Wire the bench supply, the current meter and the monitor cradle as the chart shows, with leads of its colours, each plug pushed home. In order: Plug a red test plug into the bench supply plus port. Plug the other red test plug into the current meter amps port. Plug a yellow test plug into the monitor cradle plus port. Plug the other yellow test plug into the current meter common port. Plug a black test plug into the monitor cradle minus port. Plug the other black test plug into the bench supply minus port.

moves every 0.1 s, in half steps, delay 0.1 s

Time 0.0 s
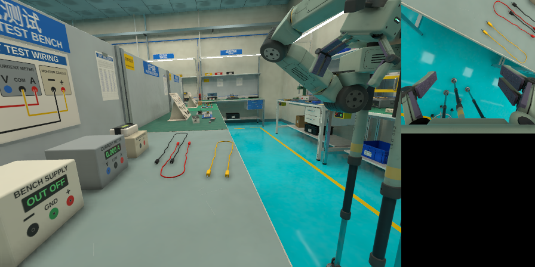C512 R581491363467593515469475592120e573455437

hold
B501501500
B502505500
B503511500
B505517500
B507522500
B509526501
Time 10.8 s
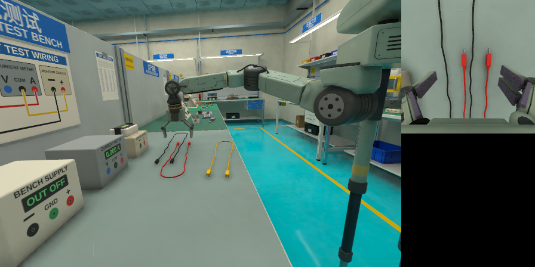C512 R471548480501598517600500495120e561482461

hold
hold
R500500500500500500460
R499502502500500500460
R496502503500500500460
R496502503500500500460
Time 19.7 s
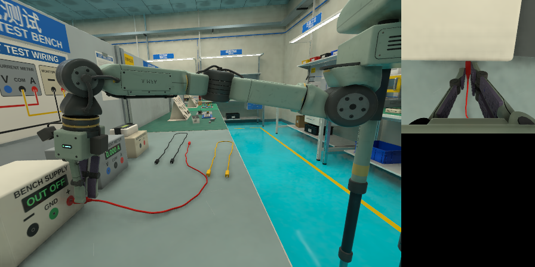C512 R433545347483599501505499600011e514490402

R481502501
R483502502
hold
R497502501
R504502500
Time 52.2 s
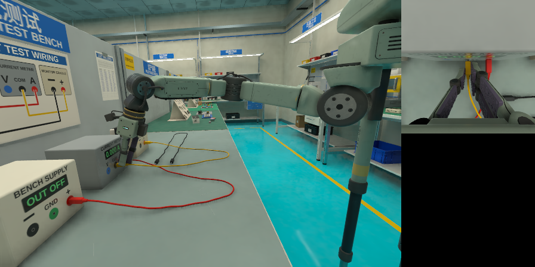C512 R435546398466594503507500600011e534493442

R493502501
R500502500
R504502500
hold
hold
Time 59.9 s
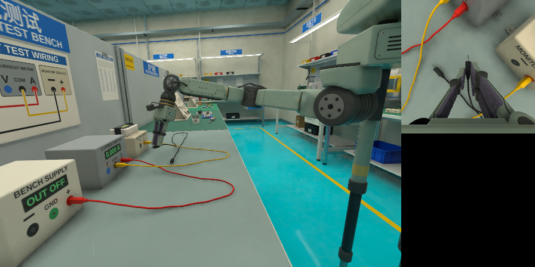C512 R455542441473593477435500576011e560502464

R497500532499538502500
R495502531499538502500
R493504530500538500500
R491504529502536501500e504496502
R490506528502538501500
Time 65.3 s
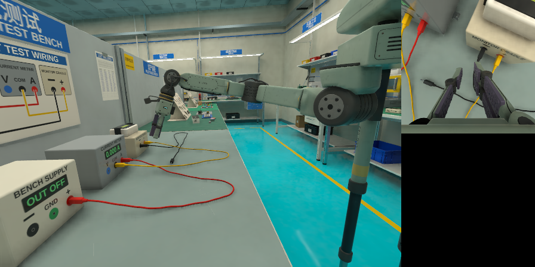C512 R453536449467593485458500591024e561498464

R531500480501462498500
R530500477500462500500
R530502477498464499500
R529504475498464499500
R527506476500464500500
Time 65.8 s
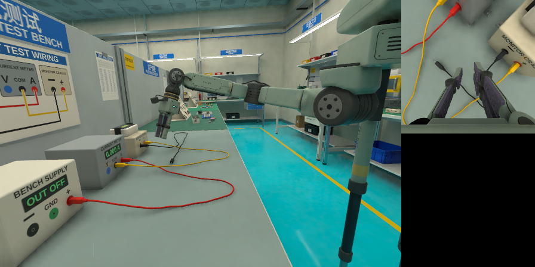C512 R461536443474593475430500571024e564500466

R527506476501462498500
R525508475499464497500
R524510472498464499500
R523512474500464500500
R523514474500464500500
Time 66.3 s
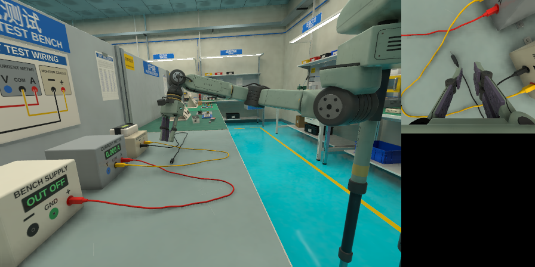C512 R467538436484593468410500543024e564503466

R519516474500464500500
R517518477501462498500
R510518481501462498500
R507514488498468499500
R502510492498476499500
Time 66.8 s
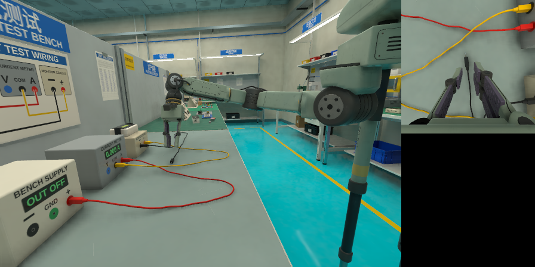C512 R471543431496593464401500511024e561506465

R500506496500484500500
hold
hold
hold
hold
R499512497
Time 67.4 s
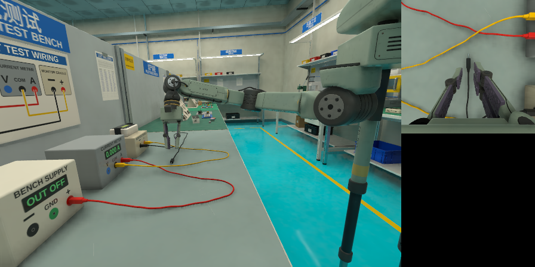C512 R471543430498593464400500504024e559507464

R500526496
R499536493500498500500
R498536490
R499532488
R500524491
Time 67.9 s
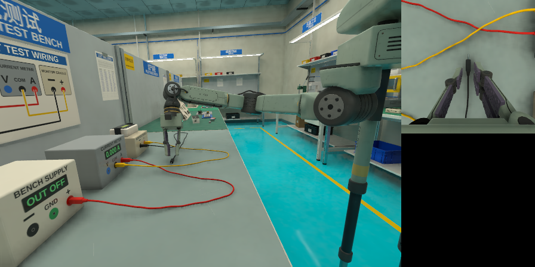C512 R471552428499593464400500503024e559511464

R500514496
R499508497
hold
R500502500
hold
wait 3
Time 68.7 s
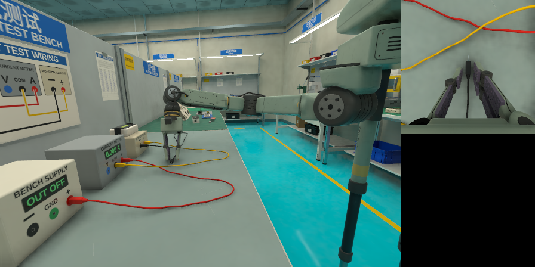C512 R471554427499593464400500503024e559512464

R502502501
hold
hold
hold
R500502500501500498476
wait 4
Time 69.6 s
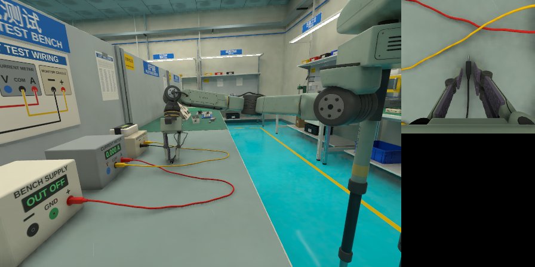C512 R471554427499593464400500503024e559512464

hold
hold
R500502500
hold
hold
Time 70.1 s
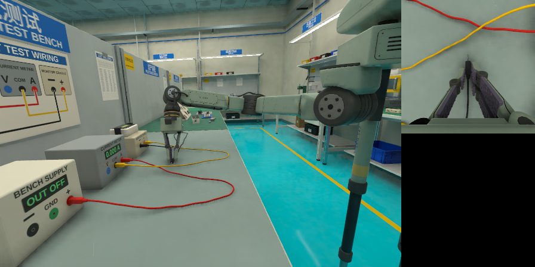C512 R471554427499593464400500503012e559512464

hold
hold
R500496500
R500488500500502500500
R499472493499508502500
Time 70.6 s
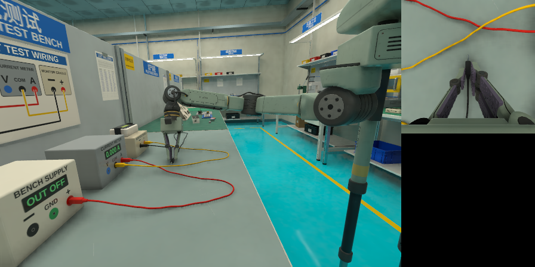C512 R471553427499593464400500504011e559512464

R498456483499518502500
R497446462500526500500
R494446438500532500500
R489450417500536500500e484476492
R488460408498538499500
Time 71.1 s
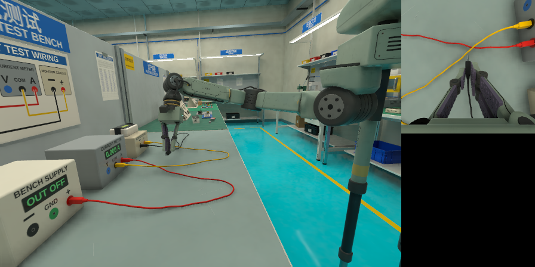C512 R469540415490594466404500528011e559505464

R486470398498538499500
R486480398500538500500
R484482397499538502500
R483486396499538502500
R481490395497538501500
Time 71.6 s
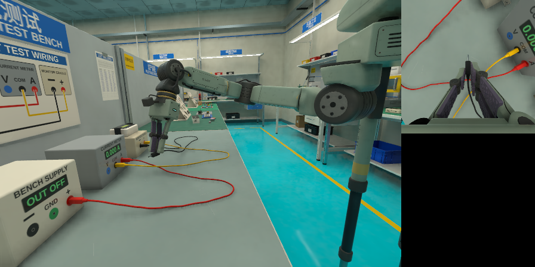C512 R465534387479594472420500560011e549497457

R480494397499538502500
R481498395500538500500
R480502397500538500500
R477504397499538502500
R476508397499538502500
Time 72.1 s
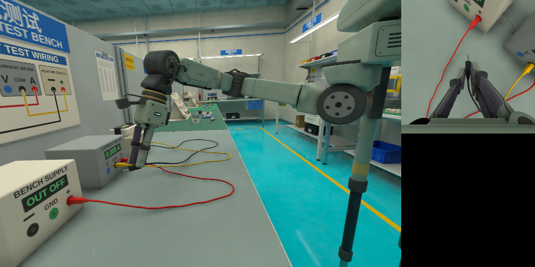C512 R459534359470594481446500584011e533488441

R472512399500538500500
R468516402499538502500
R466522403499538502500
R462526410499536502500
R462530423499538502500
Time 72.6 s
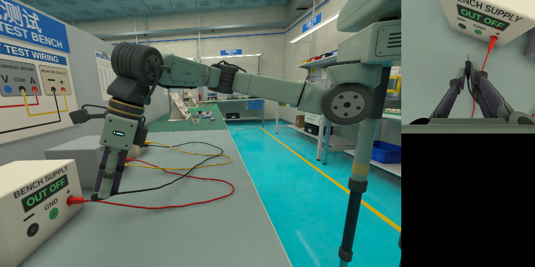C512 R450539332465594492478500598011e519485414

R463534446499538502500
R467530469500534500500
R475522487500526500500
R485512499499516502500
hold
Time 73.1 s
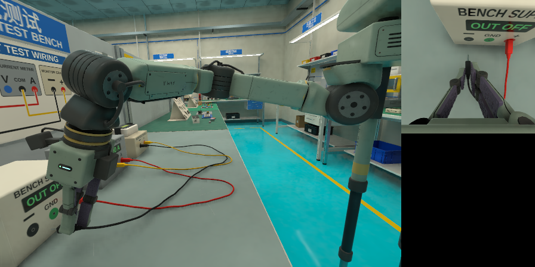C512 R443546324464593502505500600011e514487399

R497502501500502500500
hold
hold
hold
R489498499
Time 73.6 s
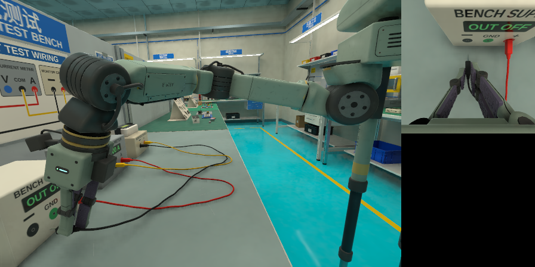C512 R442546324464593502506500600011e514487398

R478498499502500501500
R473500499
R473500499
R478498499
R484500501
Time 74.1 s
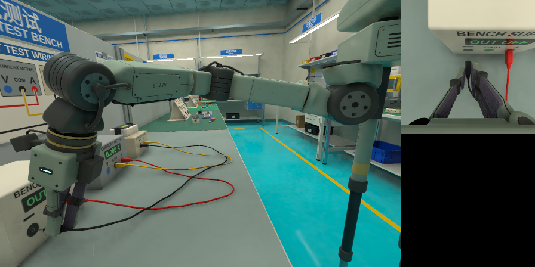C512 R436546324464593503506499600011e513489394

R487500502
R487500502
R486500501
R484498501
R479500500499502502500
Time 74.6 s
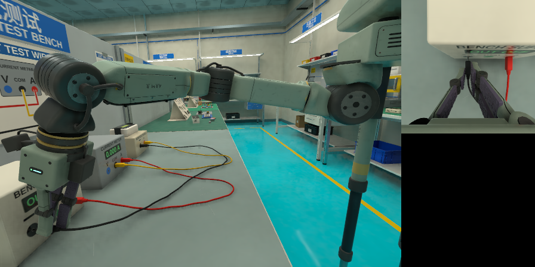C512 R433546324465594503506499600011e513489392

R479500500
hold
hold
R497500501
R504500502
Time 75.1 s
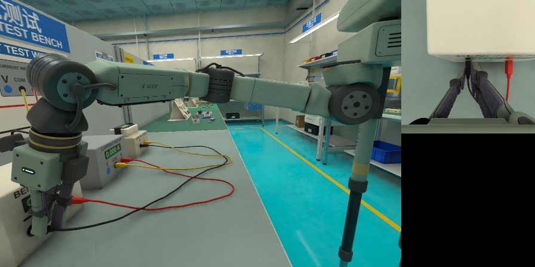C512 R431546324465593503507500600011e512490390

R504500500
hold
hold
R504498500501500498525
hold
hold
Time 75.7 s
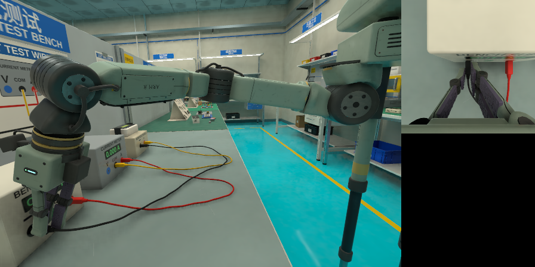C512 R432546324464593503506500600014e512490391

hold
hold
hold
R502496501
R504488500
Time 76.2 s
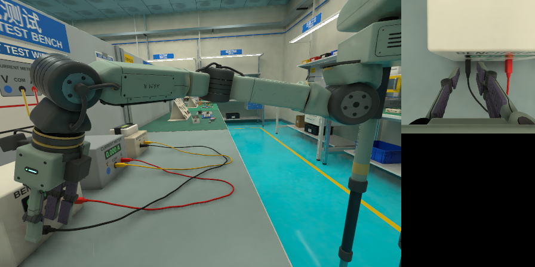C512 R432545324464593503506499600036e512489391

R514476499
R529460497499500502500
R544444498501500503500
R557434499501500503500
R567428497500500504500
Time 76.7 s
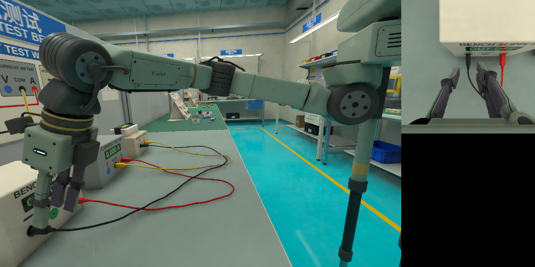C512 R439535324463593503507499600036e515481397

R571428494
R568432495501500503500e512478524
R558444497501500503500e508492520
R541462499501500503500e507490513
R528474499
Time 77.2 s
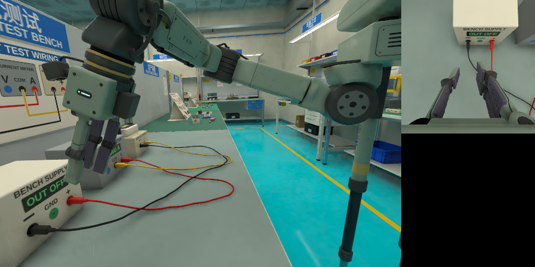C512 R456518323458591503506500600036e519474403

R514486499500500500500
R504496500
R500500500
hold
hold
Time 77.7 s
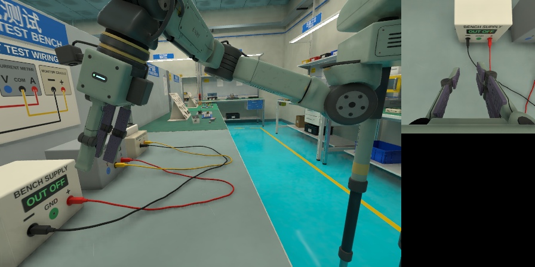C512 R459515323458591503506500600036e519473403

hold
hold
hold
hold
hold
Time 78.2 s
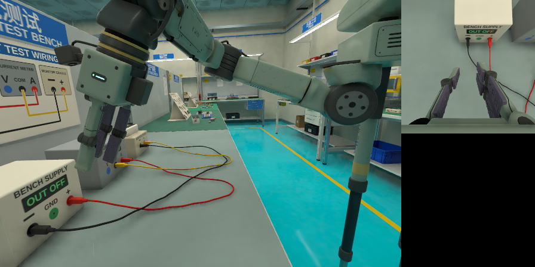C512 R459516323458591503506500600036e519473403

done
